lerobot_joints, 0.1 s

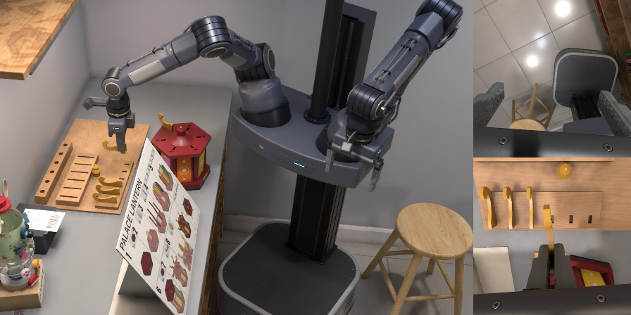R joints -20 58 -75 93 48 58 -6, 463 -398 150, 0 0 -100, -81 -58 0, 5. L joints 2 -1 0 114 -22 67 7, 344 284 310, 0 0 -100, 0 -100 0, 110. Torso joints 585. Base. Camera 1508 696 1292, -66 -43 -62, -58 82 5
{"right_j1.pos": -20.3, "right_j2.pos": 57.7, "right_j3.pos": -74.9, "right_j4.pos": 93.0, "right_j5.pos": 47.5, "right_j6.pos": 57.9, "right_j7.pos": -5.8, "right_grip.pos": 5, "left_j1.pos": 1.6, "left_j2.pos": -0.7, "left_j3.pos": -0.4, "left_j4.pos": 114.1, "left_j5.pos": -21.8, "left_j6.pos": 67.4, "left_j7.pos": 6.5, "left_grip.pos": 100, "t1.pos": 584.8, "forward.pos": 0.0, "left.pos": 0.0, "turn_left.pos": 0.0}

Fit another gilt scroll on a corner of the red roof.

{"right_j1.pos": -25.9, "right_j2.pos": 53.9, "right_j3.pos": -78.6, "right_j4.pos": 95.1, "right_j5.pos": 43.6, "right_j6.pos": 60.5, "right_j7.pos": -10.8, "right_grip.pos": 0, "left_j1.pos": 1.6, "left_j2.pos": -0.7, "left_j3.pos": -0.4, "left_j4.pos": 114.2, "left_j5.pos": -21.8, "left_j6.pos": 67.4, "left_j7.pos": 6.5, "left_grip.pos": 100, "t1.pos": 585.2, "forward.pos": 0.0, "left.pos": 0.0, "turn_left.pos": 0.0}
